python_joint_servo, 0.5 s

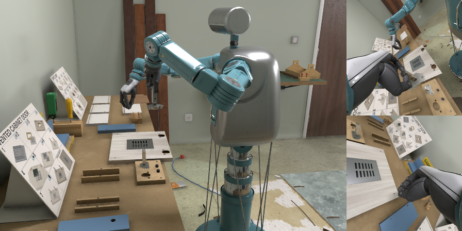R joints 80 20 -69 83 68 -66 8, 565 -12 164, 0 -1 -100, 63 78 -1, 0, tips 15 41 123, 22 50 125, 4 49 125. L joints 67 82 -31 109 118 -89 -32, 382 351 320, 1 0 -100, -43 90 -1, 2, tips 18 -33 107, 18 -57 109, 6 -45 63. Torso joints 321. Base. Camera 189 1550 602, 9 -95 -29, -100 -10 1
right.servo_j([1.401, 0.354, -1.208, 1.451, 1.186, -1.155, 0.134])
right.gripper.move(0.000)
right.move_thumb(0.015, 0.041, 0.123)
right.move_index(0.022, 0.050, 0.125)
right.move_middle(0.004, 0.049, 0.125)
left.servo_j([1.172, 1.425, -0.533, 1.909, 2.062, -1.549, -0.558])
left.gripper.move(0.002)
left.move_thumb(0.018, -0.033, 0.107)
left.move_index(0.018, -0.057, 0.109)
left.move_middle(0.006, -0.045, 0.063)
torso.move(0.321)
base.move(0.000, 0.000, 0.000)

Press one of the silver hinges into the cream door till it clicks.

right.servo_j([1.315, 0.060, -1.278, 0.917, 1.379, -0.951, -0.455])
right.move_thumb(0.016, 0.045, 0.123)
right.move_index(0.021, 0.048, 0.124)
left.servo_j([1.233, 1.100, -0.609, 1.972, 2.118, -1.727, -0.769])
left.gripper.move(0.000)
left.move_thumb(0.020, -0.051, 0.096)
left.move_index(0.023, -0.039, 0.096)
